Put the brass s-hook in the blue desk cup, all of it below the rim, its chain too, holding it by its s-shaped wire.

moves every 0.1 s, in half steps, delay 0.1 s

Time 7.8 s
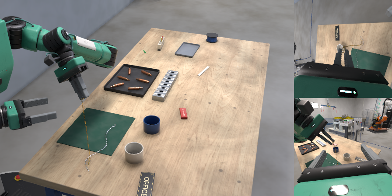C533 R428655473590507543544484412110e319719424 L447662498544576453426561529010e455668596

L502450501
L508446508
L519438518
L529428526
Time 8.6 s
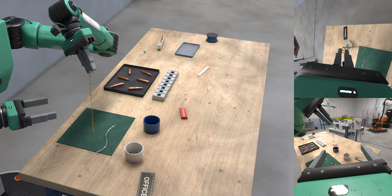C533 R427654473590507543544484412110e319718424 L459638505544576453426561529010e457655601

L579490563
L586494568
L589498569
L589498569
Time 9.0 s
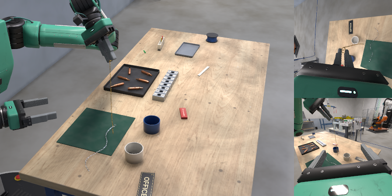C533 R428654473590507543544484412110e319718424 L476637518544576453426561529010e457657615

L586498566e491502556
L581498563
L571498557
L561498549
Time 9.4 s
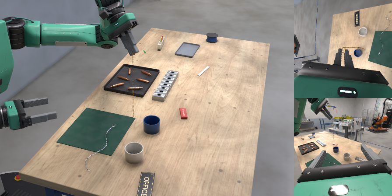C533 R428655473590507543544484412110e320719424 L494636531544576453426561529010e455657625

L551498539
L541498533
L531498526
L521498518
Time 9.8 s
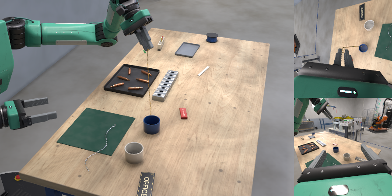C533 R428654473590507543544484412110e320719424 L505637539544576453426561529010e454657629

L511496510
hold
hold
L498498500
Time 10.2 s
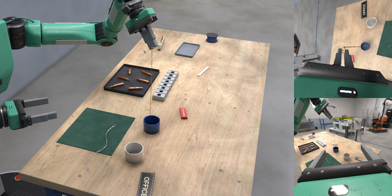C533 R428654473590507543544484412110e320719424 L508637541544576453426561529010e454657629

hold
hold
hold
hold
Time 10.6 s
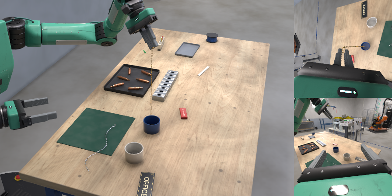C533 R428654473590507543544484412110e320719424 L508637541545576453426561529010e454657629

hold
hold
hold
hold
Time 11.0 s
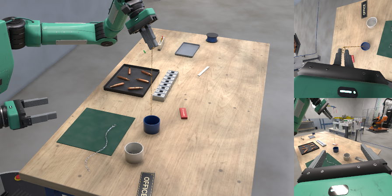C533 R428654473590507543544484412110e320719424 L508637541545576453426561529010e454657629

hold
hold
hold
hold
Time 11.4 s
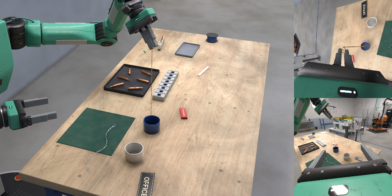C533 R428654473590507543544484412110e320719424 L508637541545576453426561529010e454657629

hold
hold
hold
hold
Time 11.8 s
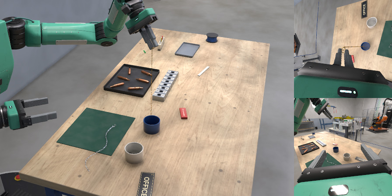C533 R428654473590507543544484412110e320719424 L508637541545576453426561529010e454657629

hold
hold
hold
hold
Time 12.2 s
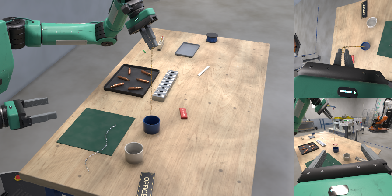C533 R428654473590507543544484412110e320719424 L508637541545576453426561529010e454657629

hold
hold
hold
hold
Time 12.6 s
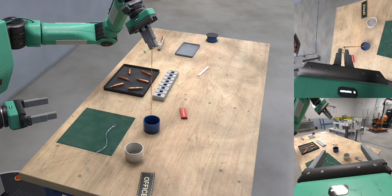C533 R428654473590507543544484412110e320719424 L508637541545576453426561529010e454657629

hold
hold
hold
hold
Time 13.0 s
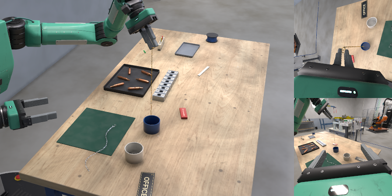C533 R428654473590507543544484412110e320719424 L508637541545576453426561529010e454657629

hold
hold
hold
hold
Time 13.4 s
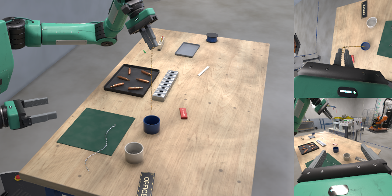C533 R428654473590507543544484412110e320719424 L508637541545576453426561529010e454657629

hold
hold
L496512501
L496528501
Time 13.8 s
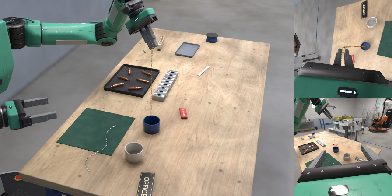C533 R428654473590507543544484412110e320719424 L508637541545576453426561529010e454658629

L498554500
L498576500e487538522
L498592500499496506500e485540522
L496594501501490514500e487538513
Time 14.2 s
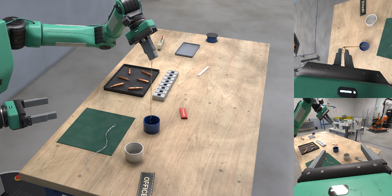C533 R428654473590507543544484412110e319718424 L508652541544577453425560528010e451665634

L494598501501484522500e490538502
L494596499501480529500e493536496
L494596501501478531500
L494596501503478530500
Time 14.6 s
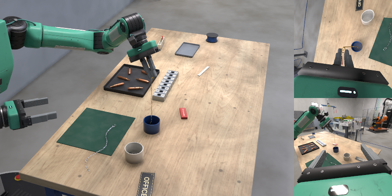C533 R428655473590507543544484412110e319719424 L507673541534585459412544517010e449673634

L494594501503478530500
L494596499501478531500
L493596496501478531500
L494596491503478530500
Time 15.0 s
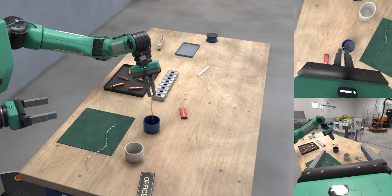C533 R428654473590507543544484412110e319718424 L506694541520592465403523503010e447680631

L497592486503478528500e497528472
L497590486502478526500
L497580486501484522500
L497570488500488516500
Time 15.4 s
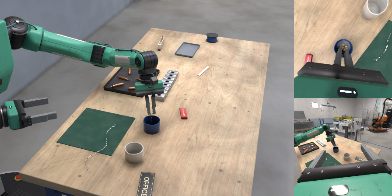C533 R428655473590507543544484412110e319719424 L506713538507595469401503489010e447687626

L500556490
L501544494
L499528494
L499516496
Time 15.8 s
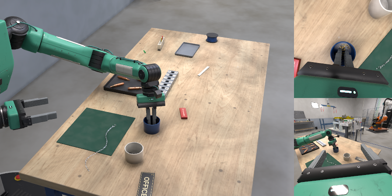C533 R428654473590507543544484412110e319719424 L506723536504595469401500486010e445690623

hold
hold
hold
L498498500500500500506
hold
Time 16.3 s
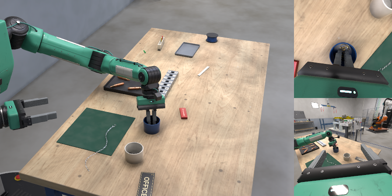C533 R428654473590507543544484412110e319719424 L506724536504595469401500486010e445691623

hold
hold
hold
L499490502
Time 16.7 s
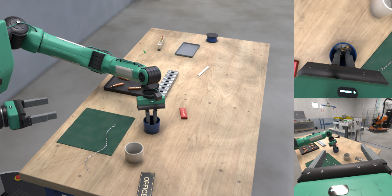C533 R428654473590507543544484412110e319719424 L506724536504595469401500486016e445691623

L497480503496500499500
L496458507489500498500
L495440514483500498540
L495420522479500497540e495484540
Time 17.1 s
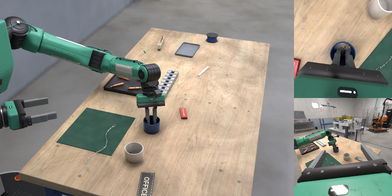C533 R428655473590507543544484412110e319719424 L506718537505593465401500486016e445690627

L495412530476500495540
L493406539474500496540
L488410546472500496540
L489420548474500496530
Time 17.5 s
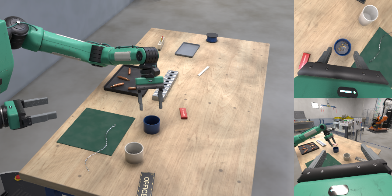C533 R428654473590507543544484412110e319719424 L505701544507586449401500486091e442687638

L491434547479500497500
L492450537483500498500
L493468524487502499500
L495484514
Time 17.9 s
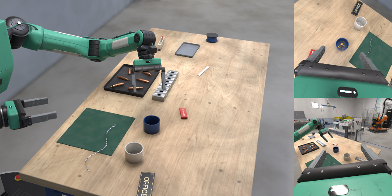C533 R428654473590507543544484412110e319719424 L504688553509577437401500486110e438686647

hold
hold
hold
hold
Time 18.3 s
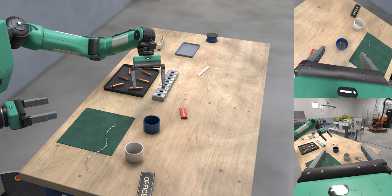C533 R428655473590507543544484412110e319719424 L504687554509576436401500486110e438686647

hold
L496498499
hold
hold
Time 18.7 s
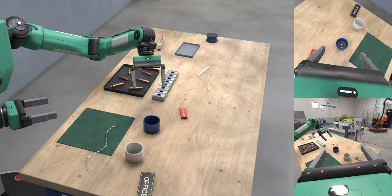C533 R428654473590507543544484412110e319719424 L504687554509576436401500487110e438686647

hold
hold
hold
hold
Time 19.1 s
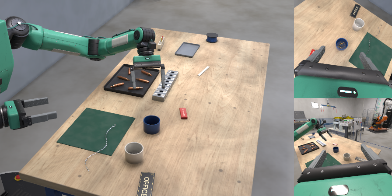C533 R428654473590507543544484412110e319719424 L504687554509576436401500486110e438686647

done
